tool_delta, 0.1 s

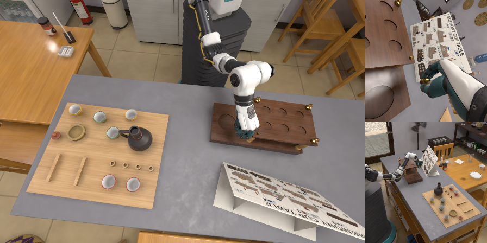R 238 617 237, -19 97 -12, 55 0 -83, 13, tips 15 35 124, 23 63 125, 6 62 125, -10 42 56, -22 42 51. Base. Camera 791, 2 91 40, 100 -3 0

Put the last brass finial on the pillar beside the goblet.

R544532475500500499487t500517494i499494498m500488495r500500500l501500500 B500500500
